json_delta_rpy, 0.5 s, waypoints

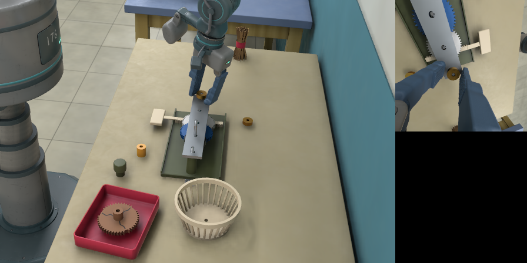R 558 -97 82, -16 10 -98, -84 50 19, 34. Camera 656 -1173 771, -7 80 -60, 99 12 5

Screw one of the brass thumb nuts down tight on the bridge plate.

{"arm": {"position": {"x": 0.7, "y": -17.5, "z": 0.3}, "rotation": {"roll": 0.0, "pitch": 0.2, "yaw": 67.9}}}
